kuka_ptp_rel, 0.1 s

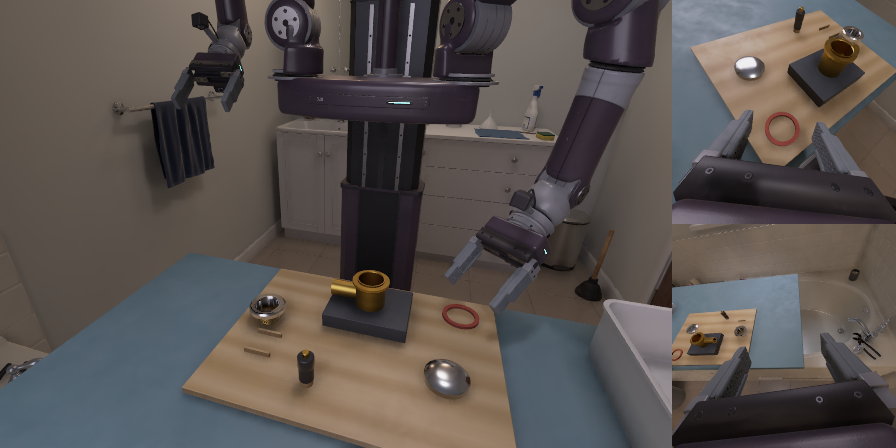R joints 84 -2 44 142 91 54 -6, 255 -308 1165, 81 10 -58, 14 -99 2, 94. L joints 43 48 62 78 101 50 -11, 367 245 912, 55 -52 -66, -68 -73 0, 80. Torso joints 889. Base. Camera 882 170 1240, -87 -27 -42, -30 95 1

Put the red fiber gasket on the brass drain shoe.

L: PTP_REL {A1 -0.94, A2 1.62, A3 -0.04, A4 -1.53, A5 0.96, A6 0.14, A7 -0.04}
